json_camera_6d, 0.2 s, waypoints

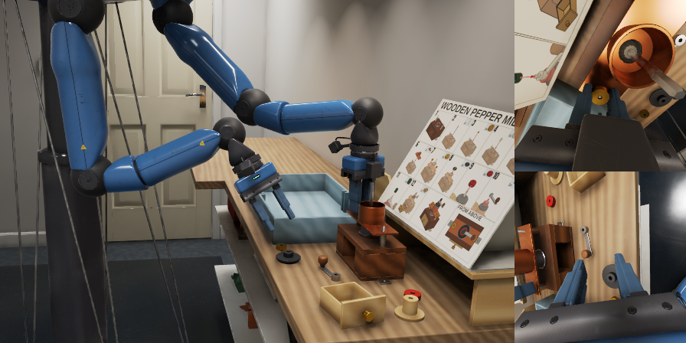R 50 108 1231, 51 86 -4, -85 50 -15, 42. L 249 83 1330, -2 97 22, -85 10 -52, 26. Base. Camera 505, 2 -97 -23
{"right": {"position": [0.050, 0.108, 1.231], "rotation": [0.112, -0.113, -0.987, -0.853, 0.498, -0.154], "gripper": 0.042}, "left": {"position": [0.249, 0.083, 1.330], "rotation": [0.532, 0.201, -0.823, -0.847, 0.102, -0.522], "gripper": 0.026}, "base": [0.000, 0.000, 0.000]}

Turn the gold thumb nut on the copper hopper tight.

{"right": {"position": [0.050, 0.107, 1.231], "rotation": [0.123, -0.116, -0.986, -0.853, 0.495, -0.165], "gripper": 0.042}, "left": {"position": [0.248, 0.082, 1.330], "rotation": [0.567, 0.197, -0.800, -0.824, 0.111, -0.556], "gripper": 0.015}, "base": [0.000, 0.000, 0.000]}
